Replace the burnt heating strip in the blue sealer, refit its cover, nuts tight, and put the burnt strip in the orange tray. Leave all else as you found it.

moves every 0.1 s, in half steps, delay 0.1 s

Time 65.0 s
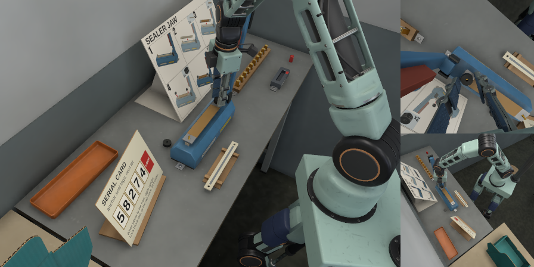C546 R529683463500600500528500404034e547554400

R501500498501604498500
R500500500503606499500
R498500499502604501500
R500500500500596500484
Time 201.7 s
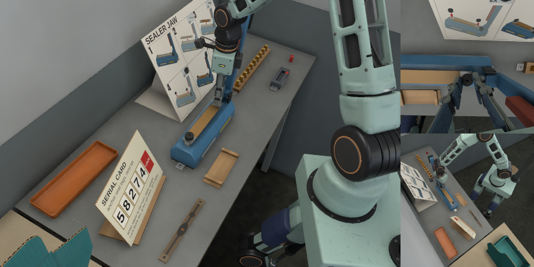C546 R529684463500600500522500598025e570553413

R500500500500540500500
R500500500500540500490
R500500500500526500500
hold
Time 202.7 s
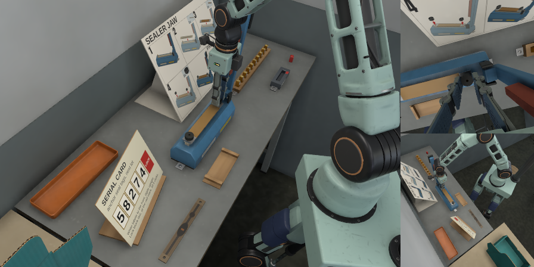C546 R529684463500600500548500588025e567553412

hold
R500500500500500500508
hold
hold
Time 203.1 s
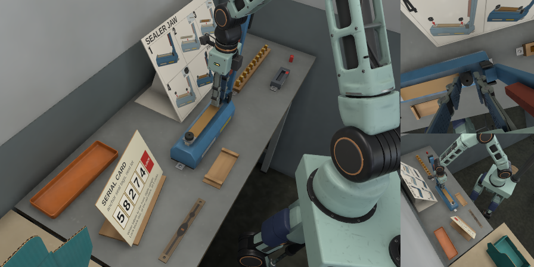C546 R530684463500600500549500587031e567553412

hold
hold
hold
R498480499
R499464495500502500500
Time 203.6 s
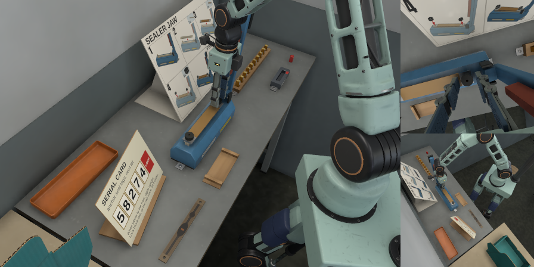C546 R530683463500600500549500587038e567553412

R494466471500514500500
R486480444500524500500
R479490428500532500500
R480496423500534500497
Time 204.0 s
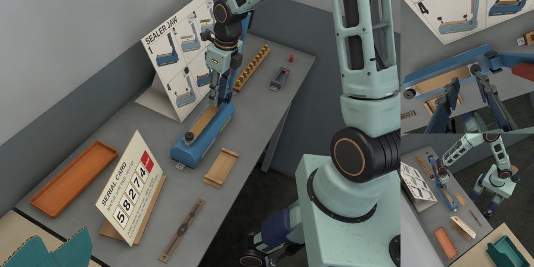C546 R527677455500600500560500580038e568548405

R481500422498534499500
R480500419498536499500e495482460
R480500419500536500500
R480500423500534500500
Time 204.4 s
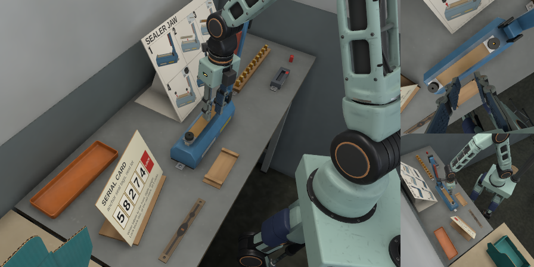C546 R523677437500600500579500561035e565543395

R478500422499534502500
R479500421497534501500
R479502421498534499500
R479504421500536500500
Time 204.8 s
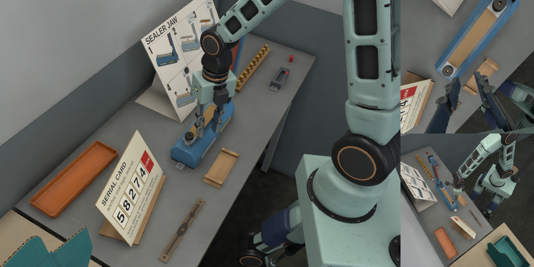C546 R519677419500600500592500538035e564540386

R479512421499536502500
R478518422499534502500
R479522421498534499500
R479524421498534499500
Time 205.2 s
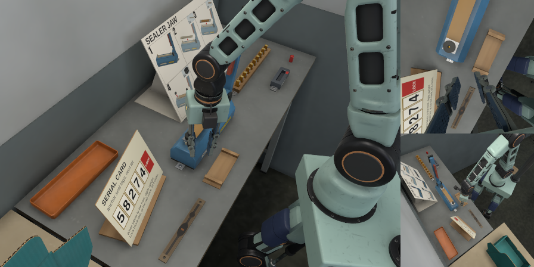C546 R515680402500600501599500512035e561539378

R479524421499536502500
R480524419499536502500
R480524419499536502500
R478524422499534502500
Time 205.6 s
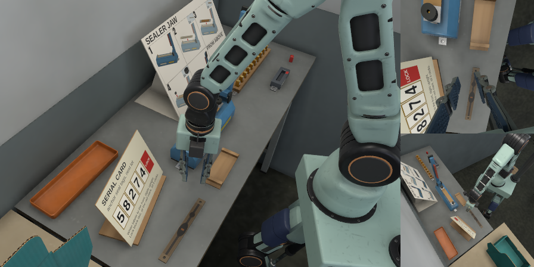C546 R511685384500600500599500486035e555540371

R479524421499534502500
R479526421500536500500
R481534429500532500500
R483544442499526502500
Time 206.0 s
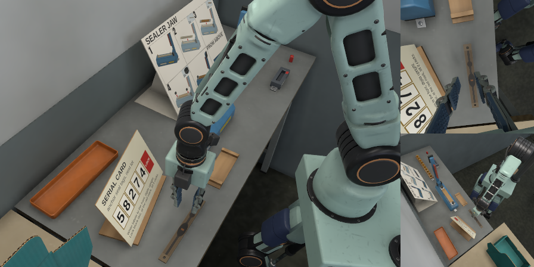C546 R507691367500600501592500460035e548543362

R491544464497516501500
R497536485
R499520497
hold
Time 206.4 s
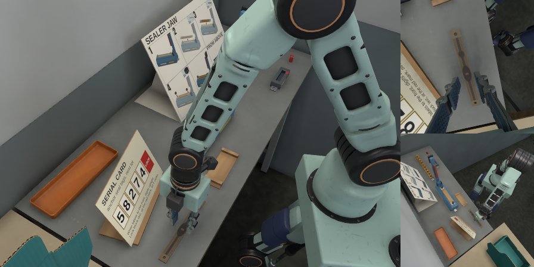C546 R505700360501600500587500451035e538548357

hold
hold
R500514500
R500528500
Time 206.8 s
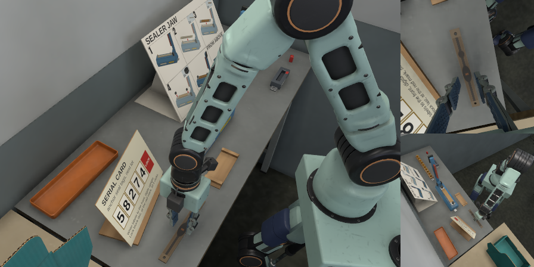C546 R505700360500600500587500451035e538549357

R500530500
R500524500
R503514499
R500504500
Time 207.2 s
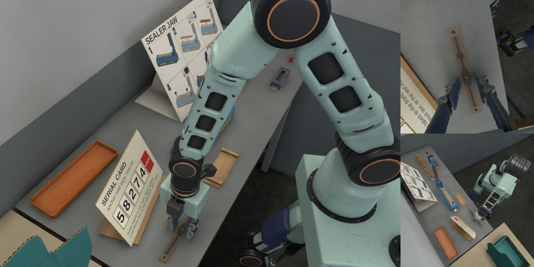C546 R505706360500600500587500451035e533553358

hold
R500500500500500500479
hold
hold
hold
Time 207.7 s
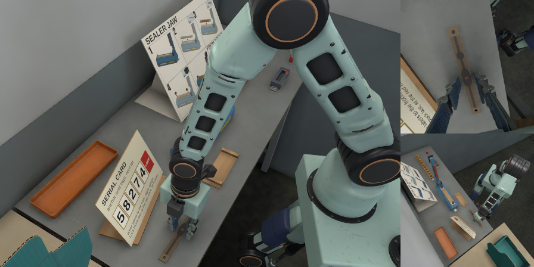C546 R505707360500600500587500451029e532553358

hold
hold
hold
R500500500500500500490
hold
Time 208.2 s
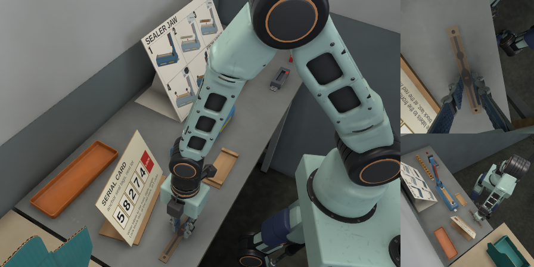C546 R505707360500600500587500451021e532553358

hold
hold
hold
R500480500
R500458500e538470499
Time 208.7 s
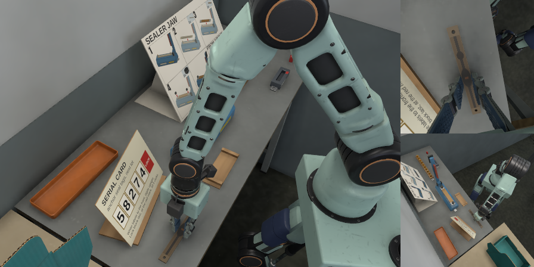C546 R505707360500600500587500451021e532553358

R495432501e558458499
R487414506e573452498
R477404512e573456501
R469406517e562466504
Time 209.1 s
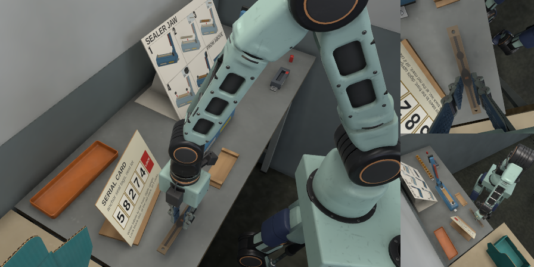C546 R504693360499600500587500451021e544544358

R461406519e554474503
R458406520500502500500e545480505
R454412524
R445420528
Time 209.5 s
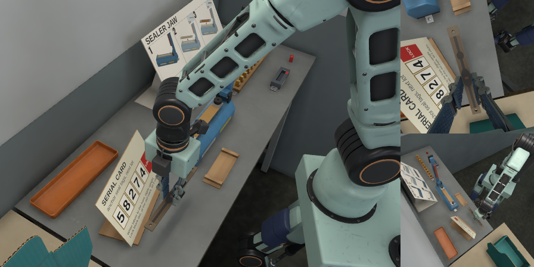C546 R496672364499600500587500451021e557538359

R432434534501500498500
R420452539
R409474545
R407490548
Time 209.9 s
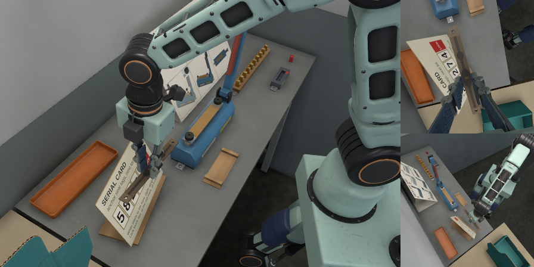C546 R482657371500600500587500451021e555539360

R407498548
R408502546
R406502547
R407506545
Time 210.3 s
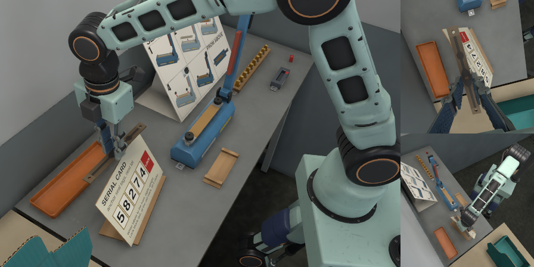C546 R461655381501600500587499451021e538548364

R409516545
R415532543
R426554536
R440574528
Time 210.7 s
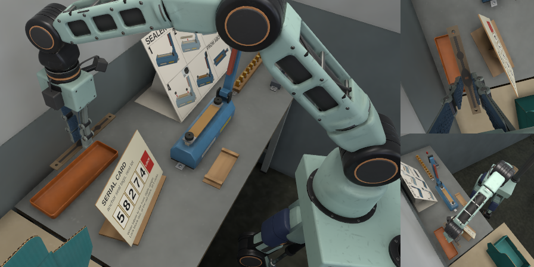C546 R441659390501600499587499451021e522564370

R456590521
R471598513
R482596508
R485590505
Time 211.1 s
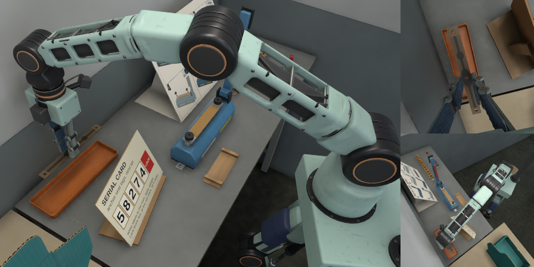C546 R431677395501600499587499451021e511581373

R489568503
R495544501
R497520501
R500506500502500501500
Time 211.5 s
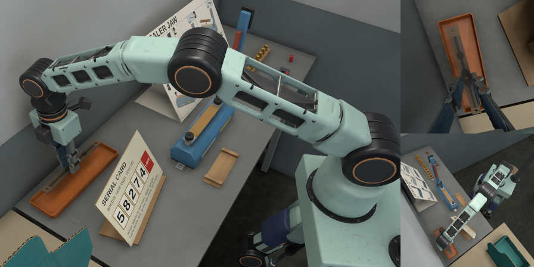C546 R428693396500600499587500451021e507591375

hold
hold
R502516497500502500500
R504534493500504500500
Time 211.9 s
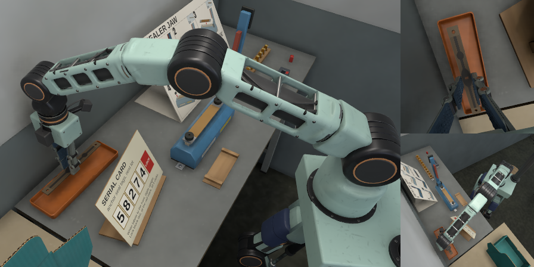C546 R428694396500600500587500451021e507591374

R502544492
R500542496
R500534500
R502522501
